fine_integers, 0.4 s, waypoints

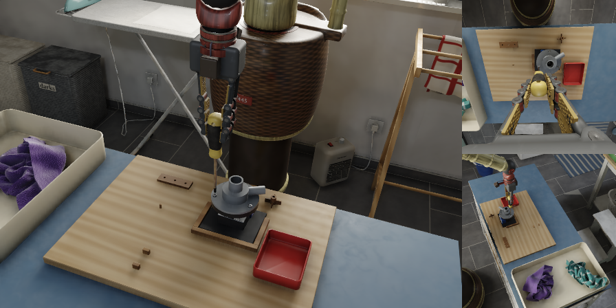R 631 127 288, 0 0 -100, -12 99 0, 31. Camera 1292 459 759, -74 -33 -59, -44 90 4
63113,12740,28793,1905,-31316,33,3085

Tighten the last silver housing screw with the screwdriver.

62791,13049,28818,16376,-26844,40,0
